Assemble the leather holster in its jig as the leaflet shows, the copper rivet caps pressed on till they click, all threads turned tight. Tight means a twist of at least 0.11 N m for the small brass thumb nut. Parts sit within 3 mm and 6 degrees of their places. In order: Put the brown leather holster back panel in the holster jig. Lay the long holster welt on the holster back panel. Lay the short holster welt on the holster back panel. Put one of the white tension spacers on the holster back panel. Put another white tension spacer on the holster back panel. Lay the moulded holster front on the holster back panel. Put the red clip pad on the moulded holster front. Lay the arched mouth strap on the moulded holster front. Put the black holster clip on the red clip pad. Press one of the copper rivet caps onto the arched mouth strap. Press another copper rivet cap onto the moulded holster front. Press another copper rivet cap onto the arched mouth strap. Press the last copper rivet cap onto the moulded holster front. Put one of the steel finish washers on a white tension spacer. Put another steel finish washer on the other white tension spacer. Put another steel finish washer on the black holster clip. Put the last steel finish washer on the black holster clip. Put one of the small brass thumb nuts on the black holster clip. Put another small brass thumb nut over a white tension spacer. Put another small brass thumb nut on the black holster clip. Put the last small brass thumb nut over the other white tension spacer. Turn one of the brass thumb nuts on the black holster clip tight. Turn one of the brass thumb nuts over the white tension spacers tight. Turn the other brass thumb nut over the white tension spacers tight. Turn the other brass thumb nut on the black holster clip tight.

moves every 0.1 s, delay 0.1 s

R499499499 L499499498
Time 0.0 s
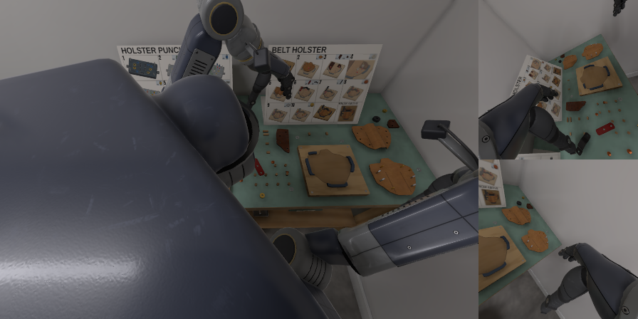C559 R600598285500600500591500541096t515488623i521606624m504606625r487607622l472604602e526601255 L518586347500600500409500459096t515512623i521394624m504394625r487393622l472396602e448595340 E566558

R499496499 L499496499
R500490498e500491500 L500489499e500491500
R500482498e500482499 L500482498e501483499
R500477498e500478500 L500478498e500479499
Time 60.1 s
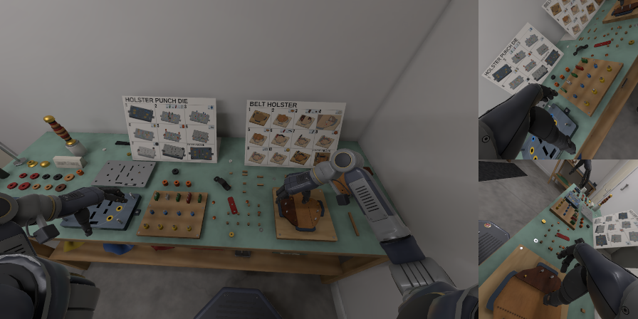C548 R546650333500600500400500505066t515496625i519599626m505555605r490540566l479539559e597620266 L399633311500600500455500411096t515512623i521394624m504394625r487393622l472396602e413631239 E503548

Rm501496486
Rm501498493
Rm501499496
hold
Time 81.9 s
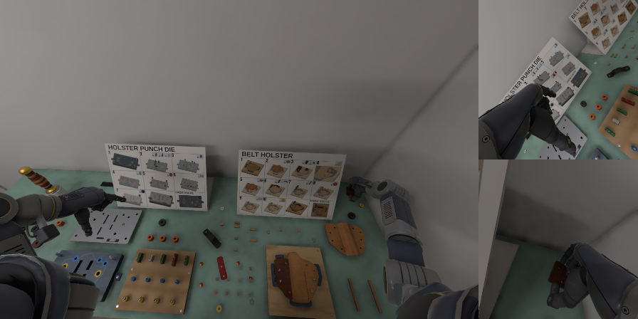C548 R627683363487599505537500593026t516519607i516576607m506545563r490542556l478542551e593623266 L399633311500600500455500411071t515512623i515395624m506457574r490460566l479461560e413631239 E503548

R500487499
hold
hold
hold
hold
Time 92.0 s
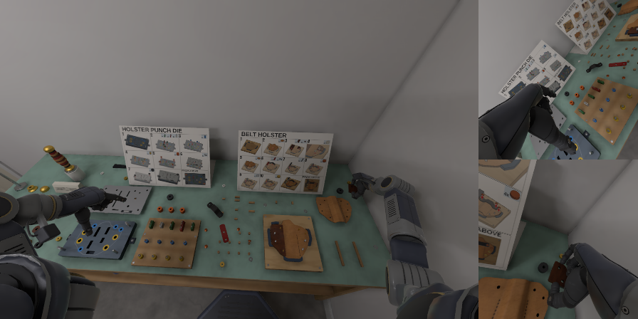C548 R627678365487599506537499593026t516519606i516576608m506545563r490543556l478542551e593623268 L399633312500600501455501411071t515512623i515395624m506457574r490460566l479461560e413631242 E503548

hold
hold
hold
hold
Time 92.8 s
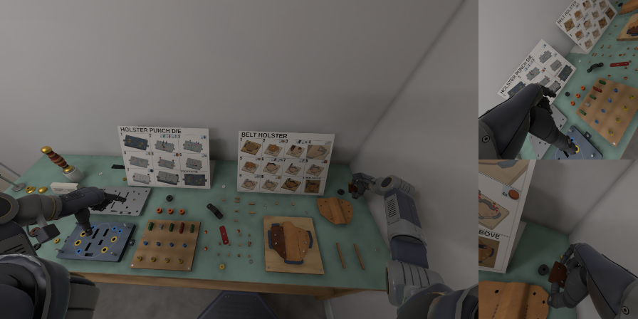C548 R627679363487599505537500593026t516519606i516576608m506545563r490543556l478542551e593623265 L399633311500600500455500411071t515512623i515395624m506457574r490460566l479461560e413631239 E503548

hold
hold
hold
hold
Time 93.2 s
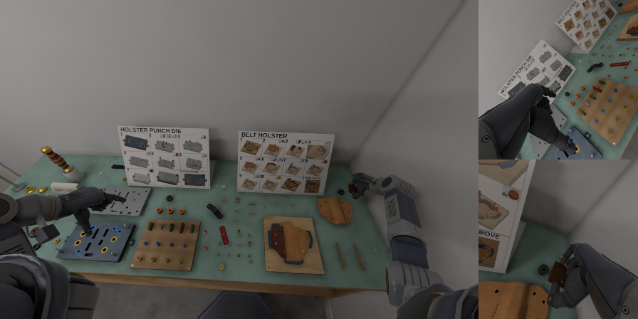C548 R627679363487599505537500593026t516519606i516576608m506545563r490543556l478542551e593623265 L399633311500600500455500411071t515512623i515395624m506457574r490460566l479461560e413631239 E503548

hold
hold
hold
hold
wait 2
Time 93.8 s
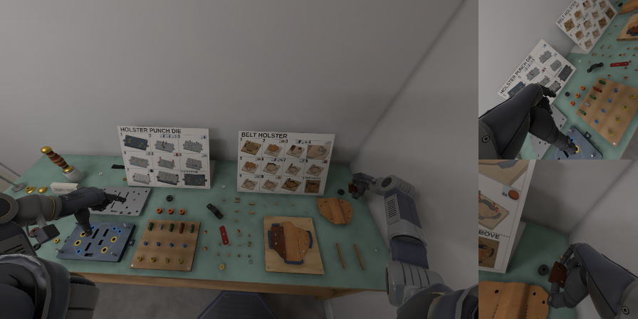C548 R627679363487599505537500593026t516519606i516576608m506545563r490543556l478542551e593623265 L399633311500600500455500411071t515512623i515395624m506457574r490460566l479461560e413631239 E503548

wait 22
R498495485 L509501501498499498500t500497501i500508502
R495491471 L519503503495497495500t500489502i500517500
R491488461 L531504505491495493500t500489501i500516497
R487486457 L540505508488494491500t500489500i500512491
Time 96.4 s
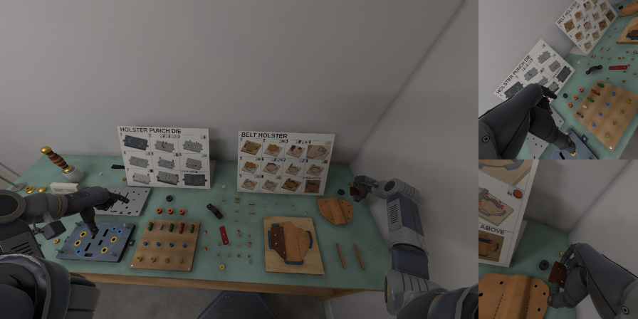C548 R626677357487599505537500593026t516519606i516576608m506545563r490543556l478542551e591627259 L403634312504600496457498410063t515508624i515404625m506457574r490460566l479461560e414631240 E503548

R483487465502498503500 L547507510487493489500t500492496
R481488476504496506500 L550508510486492488500t500491491
R480490484507494510500 L550509511486492488500t500490499i500506498m500500499r500500499l500499499e506503512
R479491489509493513500 L550509511486492488500t500502503i500499500m500499500r500501500e506502512
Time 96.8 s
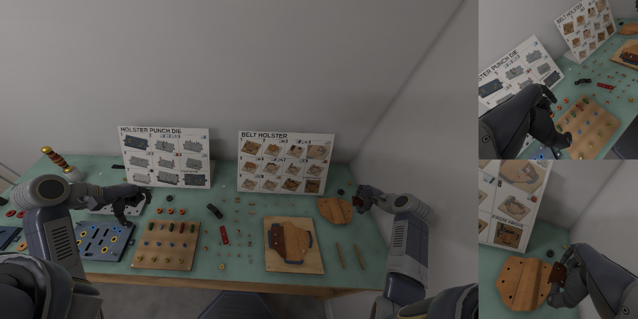C548 R619671343483598509534498594026t516519606i516576608m506545563r490543556l478542551e581634248 L424637316521595478465486407042t516494621i515416617m506457574r490460566l479461560e416633247 E503548

R477490492510492514500 L551508510486491488500t500501499i500498500r500500501e507503513
R474490495510492514500 L551508509486491488500t497500494r500500501e509504512
R472490498510492513500 L550509509486492487500t498498493e510503512
R471490499510492513500 L550509509486492487500t500499496m500501500e510503511
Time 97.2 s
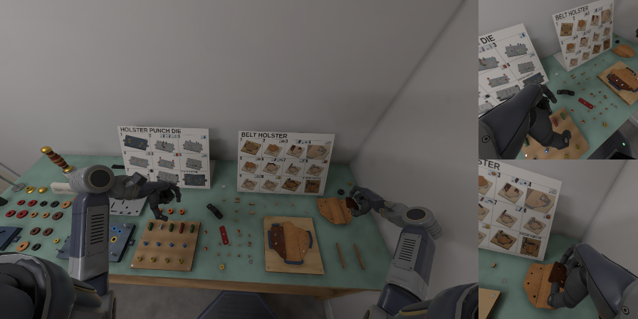C548 R608667340463591520525489596026t516519606i516576608m506545563r490543556l478542551e575636244 L447640320541583462473471408041t515492619i515416616m506456574r490460566l478461559e419634252 E503548

R472491499511493514500 L550509509487492488500e510503510
R472491498511493514500 L550509509487491488500e509502510
R472491498510492514500 L550509509486491488500
R471491499510492514500 L550509509486492488500
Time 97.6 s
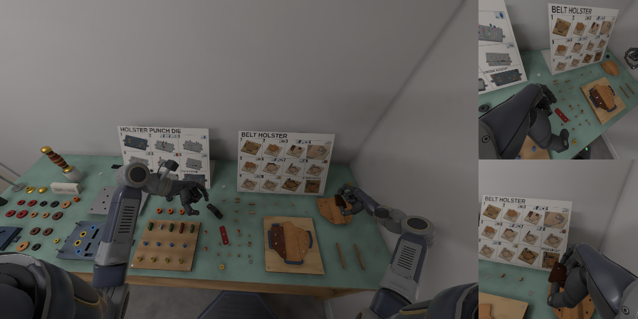C548 R594662340443577528517478596026t516519606i516576608m506545563r490543556l478542551e571637243 L471644324560564452477456413039t515490615i515416616m506457574r490460566l478461559e423635257 E503548

R471491500511492514500 L550510509486491488500
R471491499511492513500 L550510509486491488500
R471491499510493513500 L551509508487491488500
R471492500510493514500 L551509508487491488500
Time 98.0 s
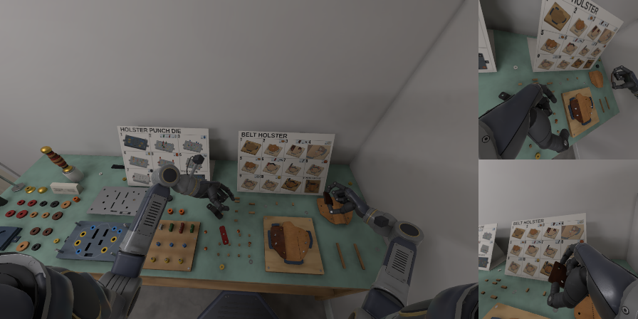C548 R581658340425559531511465593026t516519606i516576608m506545563r490543556l478542551e567638243 L494647328576539448478441422039t515491615i515416616m506457574r490460566l478461559e427635262 E503548

R471492500511492514500 L550510508486491487500
R472491499511492513500 L550510509486491488500e508497515
R475492499509493511500 L550510509487491488500e509497517
R479494500507495509500 L550510509487490488500e514497517
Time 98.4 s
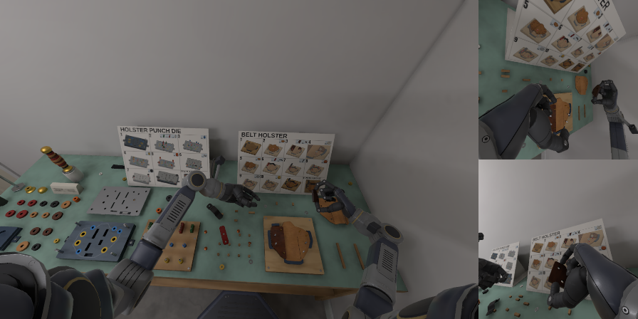C548 R567653340412537529509453588026t516519606i516576608m506545563r490543556l478542551e565639244 L518651332587513452475429434039t515491615i515416616m506457574r490460566l478460559e431635268 E503548

R488497500504497506500 L551509508486490488500
L550508508486491488500
R499499498 L544508507488492490500
L537507506490493491500
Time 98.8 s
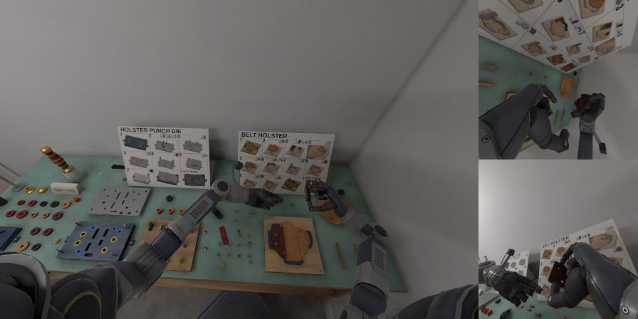C548 R562652340407526526509448585026t516519606i516576608m506545563r490543556l478542551e565639244 L541655336592487463468421447039t515491615i515416616m506457574r490460566l478460559e439633277 E503548

L526504505493494493500
L516502503496496496500
R499499499 L506500502
hold
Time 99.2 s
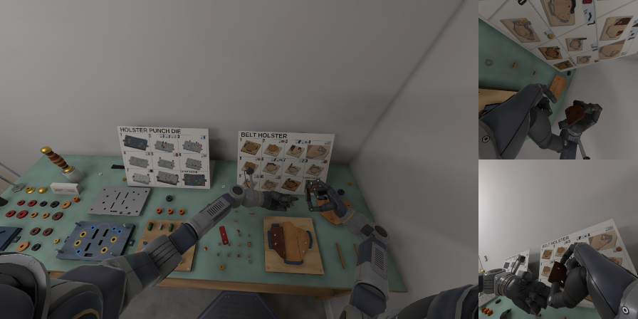C548 R561652340407526526509448585026t516519606i516576608m506545563r490543556l478542551e564639244 L554657339593474473464419454039t515491615i515416616m506457574r490460566l478460559e447632281 E503548

hold
hold
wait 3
R498499499 L498499499
hold
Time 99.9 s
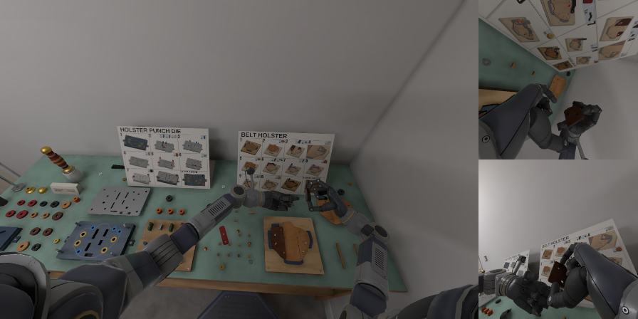C548 R561652340407527526509448585026t516519606i516576608m506545563r490543556l478542551e565639244 L554657339593474473464419454039t515491615i515416616m506457574r490460566l478460559e448632281 E503548

hold
hold
L507498498498502493500
L516497497496504487500
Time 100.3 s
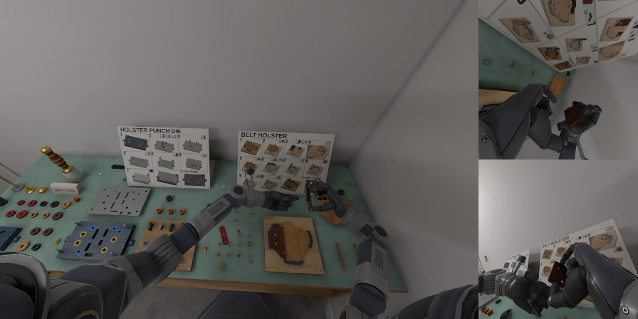C548 R561652340407527526509448585026t516519606i516576608m506545563r490543556l478542551e565639244 L554657339592472473462419455039t515491615i515416616m506457574r490460566l478461559e448632281 E503548

L519497497496504486500
L517496497496504488500
L513495496498502492500
L508495496
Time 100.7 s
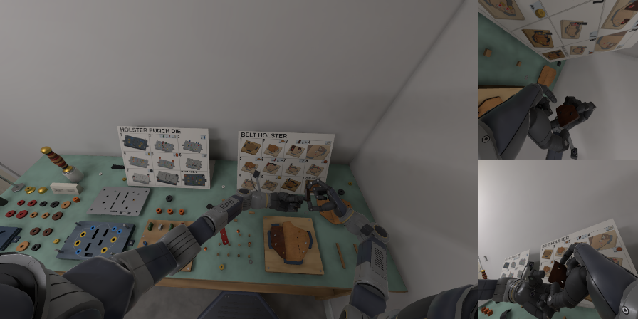C548 R561652340407527526509448585026t516519606i516576608m506545563r490543556l478542551e564639244 L562655338583453470445426462039t515491615i515416616m506457574r490460566l478460559e459628286 E503548

L505495496500500500500
L505495496
L503497497
hold
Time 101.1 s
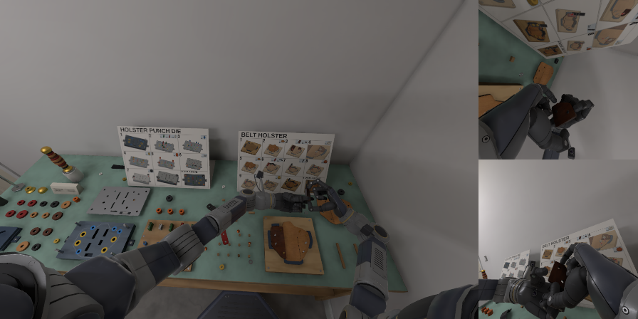C548 R561652340407527526509448585026t516519606i516576608m506545563r490543556l478542551e564639244 L565653337583452470444426462039t515491615i515416616m506457574r490460566l478460559e462627286 E503548

hold
L499499499
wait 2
Ri501493497 Lt501495493i501505493
hold
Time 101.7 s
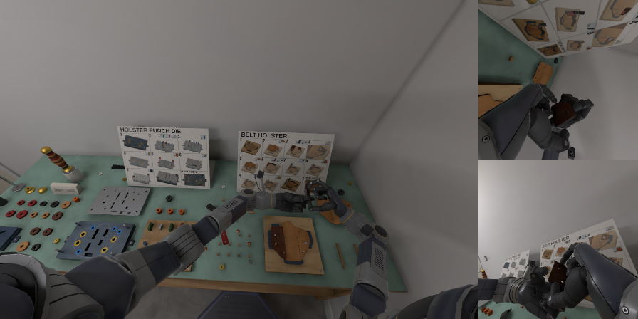C548 R561652340407527526509448585026t516519606i516576608m506545563r490543556l478542551e564639244 L565653337583453470444426462039t515490615i515416616m506457574r490460566l478460559e462627286 E503548

Lt501495493i501504493
Lt500496497i500504497
Lt500495498i500505498
Lt500498500i500504500
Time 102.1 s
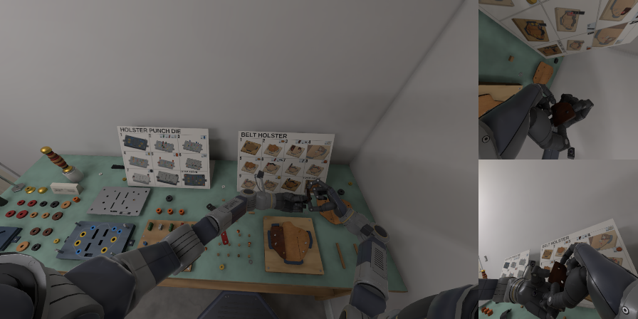C548 R561652340407527526509448585026t516519607i516576607m506545563r490543556l478542551e564639244 L565653337583453470444426462029t516484607i516423608m506457574r490460566l478460559e462627286 E503548

Lt500501500
Lt500498499i500502499r500500499
Lt501494498i501504498m500500497r500500497l501500498
Lt501492498i501506498
Lm500500497r500500497l501500497
Lm500500497r500500497
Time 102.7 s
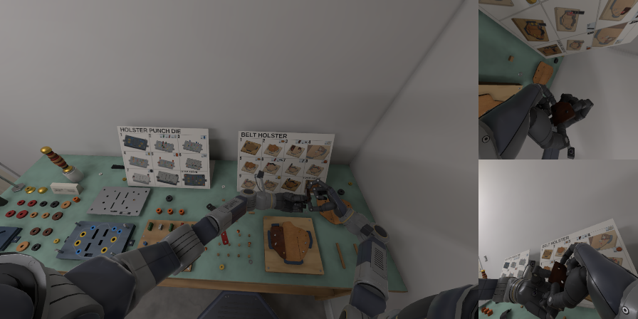C548 R561652340407527526509448585026t516519607i516576607m506545563r490543556l478542551e564639244 L565653337583453470444426462025t516482606i516425607m506457572r490460564l479460558e462627286 E503548

Lt500494499m500500497r500500497l501500498
Lm500500497r500500497l500500498
hold
Lm500500497r500499497l500500498
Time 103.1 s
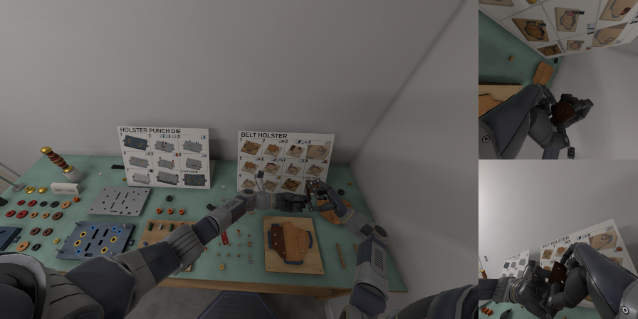C548 R561652340407526526509448585026t516519607i516576607m506545563r490543556l478542551e564639244 L565653337583453470444426462025t516481607i516425607m506457568r490460561l479460555e462627286 E503548

hold
Lm500500497r500499498l500499498
hold
Rt501503499i501497499 Lm500499498r500499498
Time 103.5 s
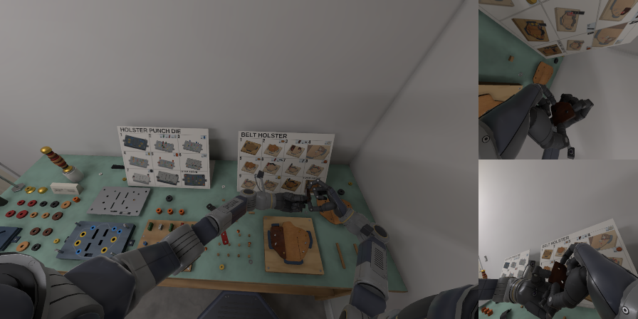C548 R561652340407526526509448585026t516519607i516576607m506545563r490543556l478542551e564639244 L565653337583453470444426462025t516481607i516425607m506457565r490459558l479460553e462627286 E503548

Rt501500500i500499500 Ll500499499
Rt499498500i500502500
Rt499497501i499503501 Lm500499499r499498499l500499499
Rt499495503i499505503
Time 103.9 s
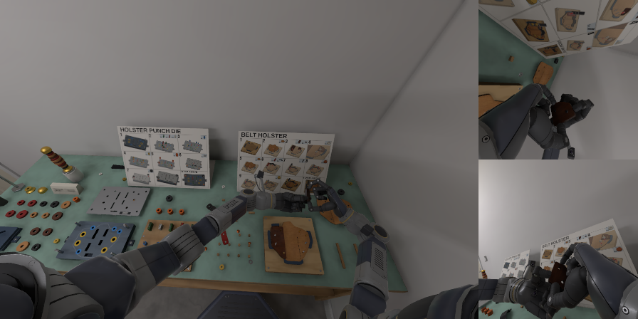C548 R561652340407526526509448585027t516518607i516576608m506545563r490543556l478542551e564639244 L565653337583453470444426462026t516481607i516425607m506456563r490459556l478459551e462627286 E503548

Rt499496504i499504504m500499505r500500503l500499501
Rt500497503m500499506r500498506l500498505
Rm500500507r500499504l500499504
Rm500500506r500497504l500499503
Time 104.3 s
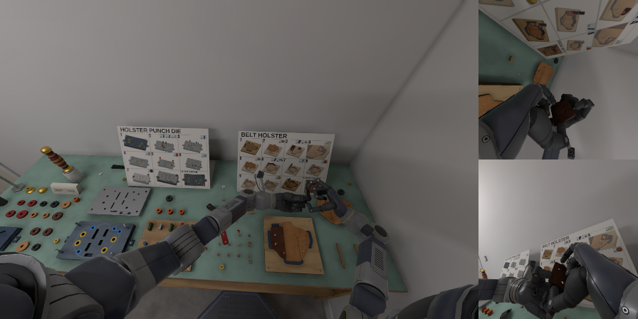C548 R561652340407526526509448585034t515513610i515581611m506543567r490542559l478540553e564639244 L565653337583453470444426462026t516481607i516425607m506455563r490457556l478458551e462627286 E503548

Rm500500505r500498504l501498503
R504498497
R513495495l501499502
R521493490499500496500m500500501r500501502l500500501
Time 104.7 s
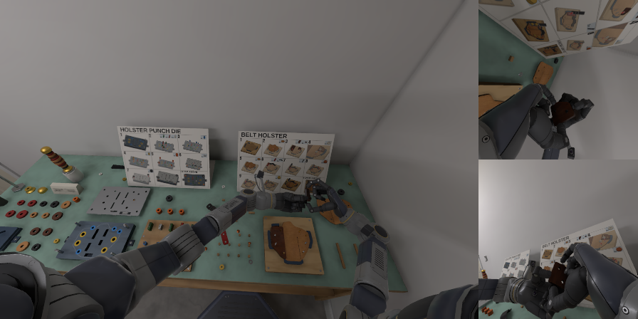C548 R562651339407526526509448585034t515513611i515581612m506543573r490540564l479538557e565639244 L565653337583453470444426462026t516481607i516425607m506455563r490457556l478458551e462627286 E503548

R524493485498499489500e510498496
R525494479496499481500l500501501e510498493
R527494473494498473500
R528494469492498469500l500501501 L498501497503501504500
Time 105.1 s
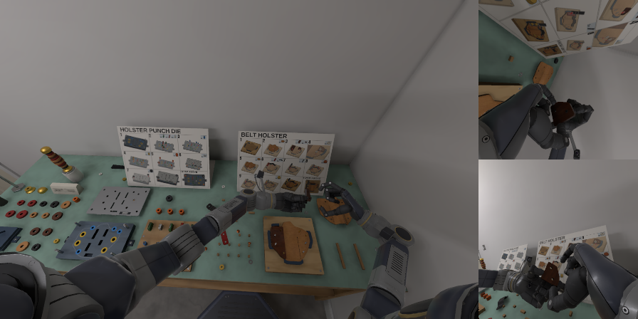C548 R573650333413542524500450587034t515513611i515581612m506543574r490540566l479538559e568638243 L565653337583453470444426462026t516481607i516425607m506455563r490457556l478458551e461627286 E503548

R528494469492498468500 L496504495510503512500
R528495469492497467500 L495505494514504517500
R527496469492497467500 L496506494515505518500e481497508
R527496470492497467500 L497506493515505518500e483495512
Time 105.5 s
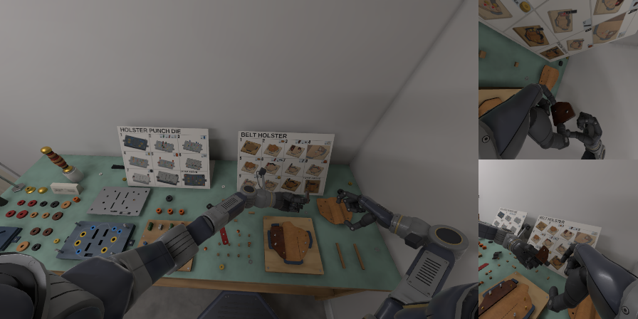C548 R587649320443581515477467591034t515513611i515581612m506543574r490541566l479539559e570637240 L565655335587470462454424455026t516481607i516425607m506455563r490457556l478458551e456628286 E503548

R527497470492497468500 L497506493515505518500
R524498473493497471500 L497506492516505518500
R518498478494498477500 L498505492516505518500
R511498486496499485500 L498506492515504519500
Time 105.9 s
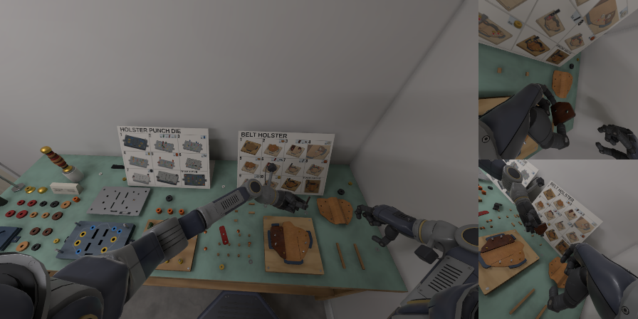C548 R601649307487599503464492593034t515513611i515581612m506543574r490541566l479539560e571637237 L564660332588505452472426440026t516481607i516425607m506455563r490457556l478458551e450625291 E503548

R504499494 L498506492515504519500
L498506492515505518500
L498507491515505518500
L499507491515505518500e510484515
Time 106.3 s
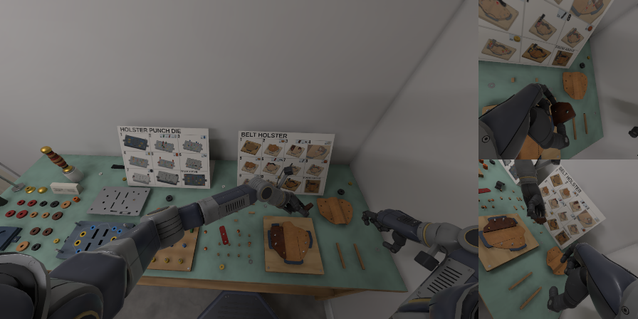C548 R605648303500600500462500593034t515513611i515581612m506543574r490541566l479539560e571637237 L563664329578541452487436425026t516481607i516425607m506455563r490457556l478458551e449620298 E503548

L499506491516505519500
L499506491516505519500
L499507490515504518500
L500508490515504518500
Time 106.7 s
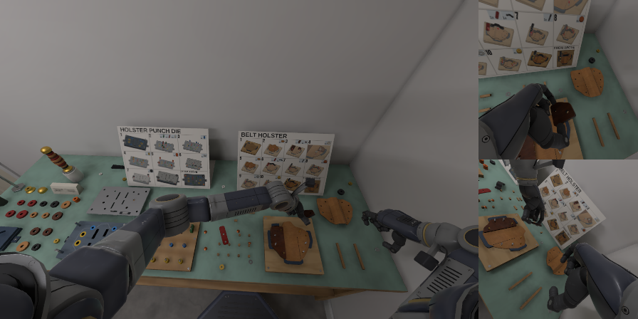C548 R605649303500600500462500593034t515513611i515581612m506543574r490541566l479539560e570637237 L562669325558571460497453412026t516481607i516425607m506455563r490457556l478458551e455614303 E503548

L500508490515505518500
L500508490515505518500
L499509490515504519500e533486499
L499509490515504519500
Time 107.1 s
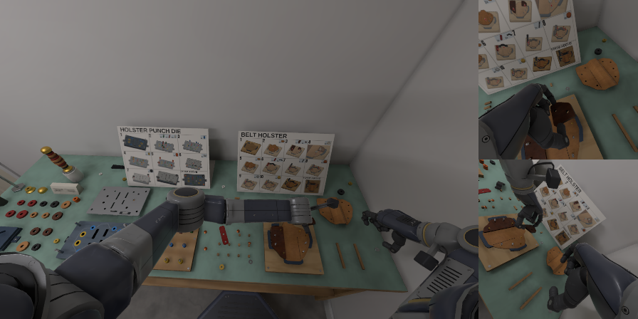C548 R605649303500600500462500593034t515513611i515581612m506543574r490541566l479539560e570637237 L561673322533591476501474403026t516481607i516425607m506455563r490457556l478458551e466609305 E503548

L500509491516505518500
L500511491513504515500
L499514493508502510500
L499512496504501505500
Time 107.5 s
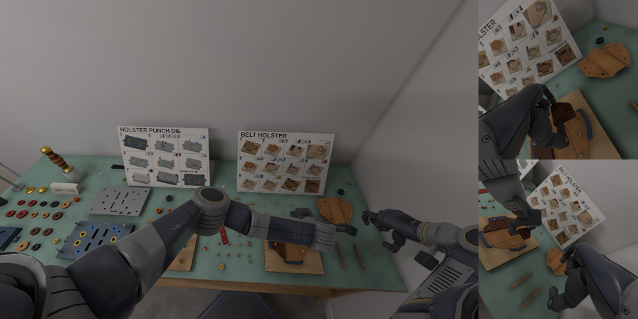C548 R605648303500600500462500593034t515513611i515581612m506543574r490541566l479539560e570637237 L560678319506600496498496400026t516481607i516425607m506455563r490457556l478458551e481605301 E503548

L498506498
hold
hold
hold
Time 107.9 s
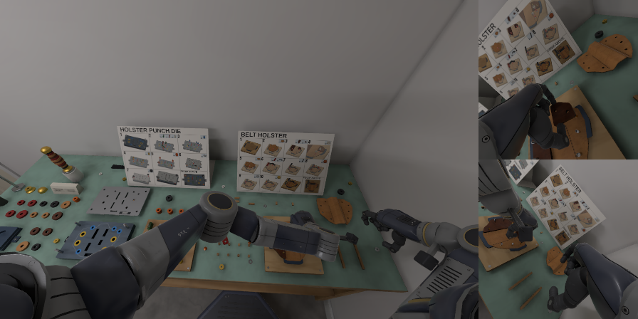C548 R605648303500600500462500593034t515513611i515581612m506543574r490541566l479539560e570637237 L560682319501600499498499400026t516481607i516425607m506455563r490457556l478458551e484606298 E503548

hold
L499504499
L499508499500499499500
L499510499
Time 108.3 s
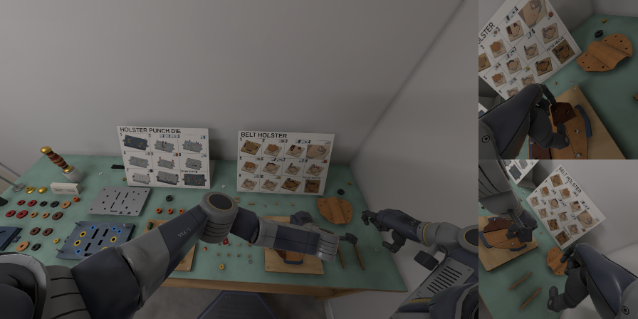C548 R605648303500600500462500593034t515513611i515581612m506543574r490541566l479539560e570637237 L560683319501600499498499400026t516481607i516425607m506455563r490457556l478458551e484606298 E503548

L499509499500499499500
L499505498
hold
hold
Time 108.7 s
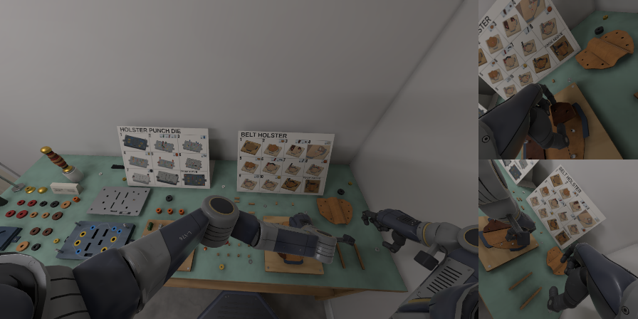C548 R605648303500600500462500593034t515513611i515581612m506543574r490541566l479539560e570637237 L560686318503600499499499400026t516481607i516425607m506455563r490457556l478458551e484607296 E503548

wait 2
L499499500500500499500
L499500500
L499501499
L499501499
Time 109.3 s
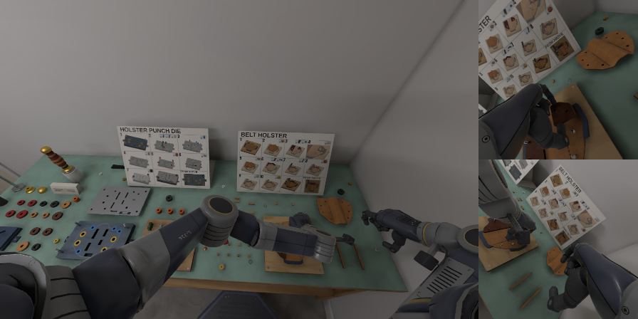C548 R605648303500600500462500593034t515513611i515581612m506543574r490541566l479539560e570637237 L560687319503600499499499400026t516481607i516425607m506455563r490457556l478458551e484608296 E503548

L499502499
L499503499
L499505499
L499507499
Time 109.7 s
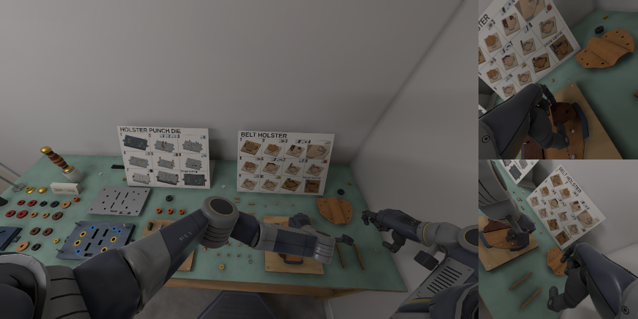C548 R605648303500600500462500593034t515513611i515581612m506543574r490541566l479539560e570637237 L560688319503600499499499400026t516481607i516425607m506455563r490457556l478458551e484608296 E503548

L499507499
L499506499
hold
L499501499
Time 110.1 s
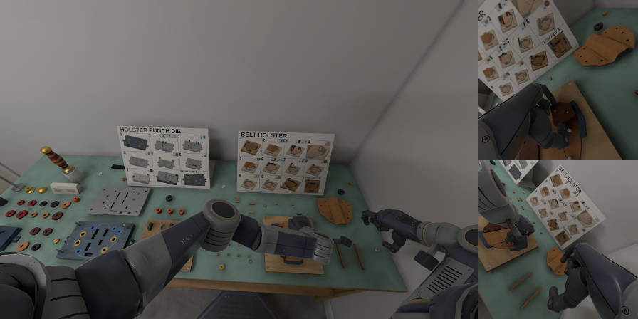C548 R605648303500600500462500593034t515513611i515581612m506543574r490541566l479539560e570637237 L560691319503600499499499400026t516481607i516425607m506455563r490457556l478458551e485609294 E503548

Le502497500
hold
hold
hold
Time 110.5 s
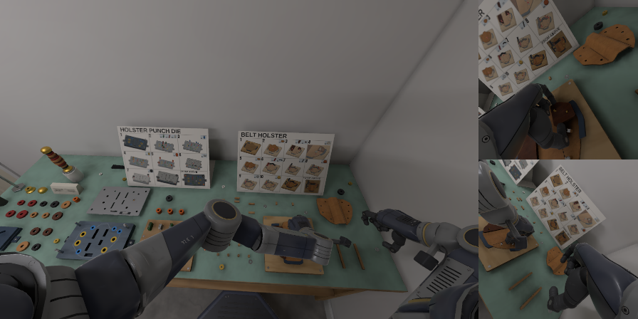C548 R605649303500600500462500593034t515513611i515581612m506543574r490541566l479539560e570637237 L560692319503600499499499400026t516481607i516425607m506455563r490457556l478458551e485609294 E503548

Lt500497499i500503499
Lt499500500i500501500
Lt500502500i500499500
Lt499503501i500498500
Lt500503502i500497501
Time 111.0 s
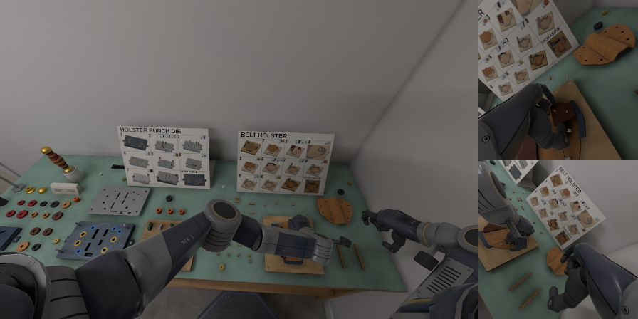C548 R605649303500600500462500593034t515513611i515581612m506543574r490541566l479539560e570637237 L560692319503600499499499400028t516482607i516424607m506455563r490457556l478458551e485609294 E503548

hold
Lm500501503r500502502l500501502
Lt500501500m500502507r500501504
Li499500501m500502507r500501503l501503503
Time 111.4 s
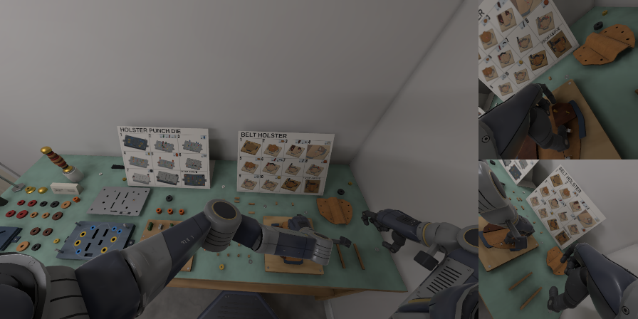C548 R605649303500600500462500593034t515513611i515581612m506543574r490541566l479539560e570637237 L560692319503600499499499400032t516485609i516421608m506455563r490457556l478458551e485609294 E503548

Lm500500505l501502503
L499495499m500500504r500500502l501500502
L499489499r500500502l501500502
L498480500501500501500m500500503r500500502
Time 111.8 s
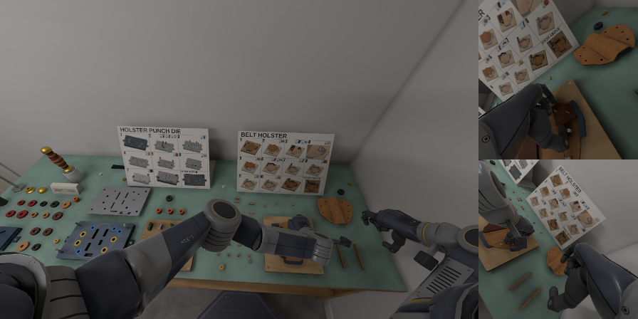C548 R605649303500600500462500593034t515513611i515581612m506543574r490541566l479539560e570637237 L560691318503600499499499400032t516486609i516421609m506457571r490458560l478461555e485608294 E503548

L498471500501500502500r500500502l500500502
L489472507500498503500t501492498i501508498r500501505l500500504
L472483519500493502500t502488498i502511498e480495517
L460493528500489501500t501493499i500501500e471499518
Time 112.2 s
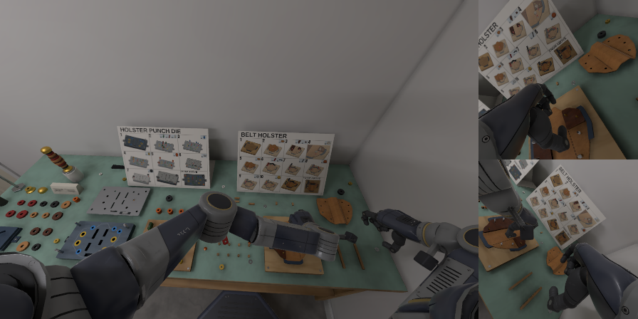C548 R605649303499600500462500593034t515513611i515581612m506543574r490541566l479539560e570637237 L558681320501600500500500400029t516484608i516423609m506457574r490459563l478461558e482606299 E503548

L456498531500488500500t500498499i500501499m500500499r500500499l501500499e468502515
L455500531500489500500t499502500i500503500m500500501r500501500l501500500e468503512
L456500530500489500500t500500499m500500501e469502510
L456500530500488500500t501497500r500500501l500500501e470502508
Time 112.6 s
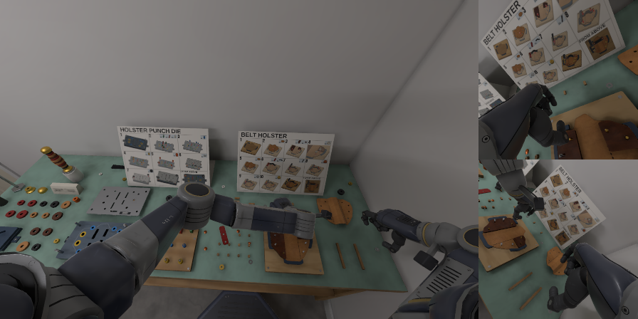C548 R605649303500600500462500593034t515513611i515581612m506543574r490541566l479539560e570637237 L540679333500600500517500401019t516477607i517429608m506457574r490460565l479461559e468606306 E503548

L456500530500488501500t500498499i500501499m500500499e471501506
L456500530500489501500t501496499i501504498m500500498r500499498l500500498e473500505
L456500531500489500500t500501500i500501500m500499500r500499500l500500499e474500504
L457500531500489500500t500499500i500503500m500499500r500500499e476499503
